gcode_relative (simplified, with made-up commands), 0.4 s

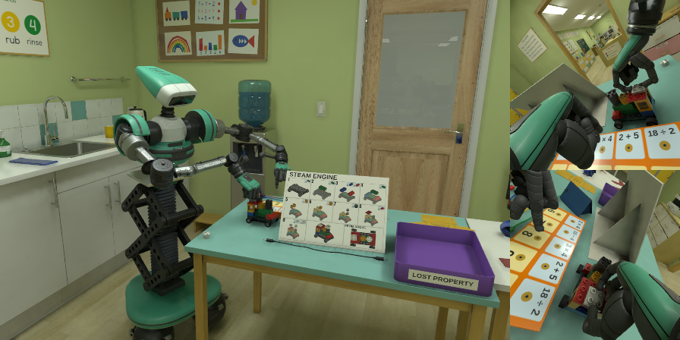R 481 151 97, -6 16 -99, 98 18 -4, 16, tips 17 25 106, 17 68 108, 7 45 62, -10 43 56, -22 41 51. L 502 303 141, 20 -36 -91, -63 67 -40, 0, tips 21 -44 80, 17 -47 124, 6 -44 75, -10 -40 66, -22 -38 60. Base. Camera 1620 -1143 655, -64 73 -23, 75 66 1

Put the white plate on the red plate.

T1 G91 G1 X0.3 Y0.0 Z1.5 A0.0 B0.0 C0.0 S16.1
T1 M100 (thumb) -0.4 -6.1 1.9
T1 M100 (index) -1.2 7.9 3.0
